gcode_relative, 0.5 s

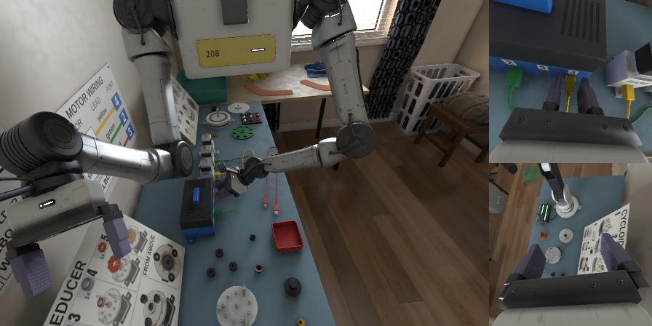R 591 -253 1187, 70 28 -66, 30 -95 -9, 94. L 151 -102 821, 0 -82 -57, -100 0 0, 28. Base. Camera 758 -35 1480, -75 4 -66, 10 99 -5

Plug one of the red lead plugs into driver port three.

T2 G91 G1 X2.1 Y34.4 Z36.6 A0.3 B-0.3 C11.8 S27.9
